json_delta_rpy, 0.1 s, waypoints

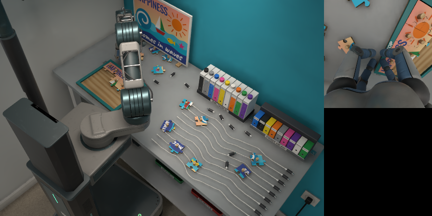R 519 237 68, -1 0 -100, -86 50 0, 22, tips 0 -20 157, 20 0 157, 0 20 157, -20 0 157. Base. Camera -429 -682 1270, 51 37 -77, 60 -80 1

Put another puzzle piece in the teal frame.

{"arm": {"position": {"x": 39.6, "y": 5.7, "z": -1.0}, "rotation": {"roll": 0.1, "pitch": -0.2, "yaw": 7.1}, "grip": 0.13, "thumb": {"thumb_x": 0.0, "thumb_y": 0.4, "thumb_z": 0.0}, "index": {"index_x": -0.6, "index_y": 0.0, "index_z": 0.0}, "middle": {"middle_x": 0.0, "middle_y": -0.5, "middle_z": -0.1}, "ring": {"ring_x": 0.4, "ring_y": 0.0, "ring_z": 0.0}}, "base": {"forward": 0.1, "left": 0.0, "turn_left": 0.0}}
